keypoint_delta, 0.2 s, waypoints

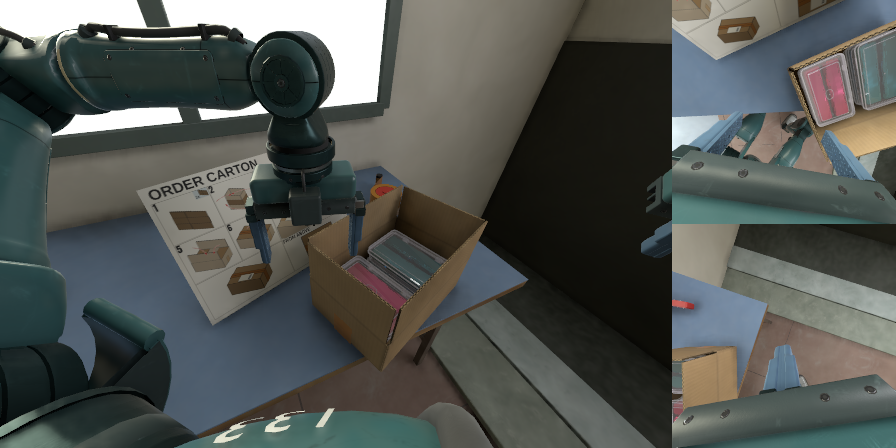R 443 233 240, 19 94 28, 82 0 -57, 0. L -36 240 242, 0 100 -1, 99 0 12, 110. Base. Head 23 39. Camera 491, 0 63 78, 100 0 0

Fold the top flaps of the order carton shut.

R500500500496500503503500498 L500500500 B520469544 E499500
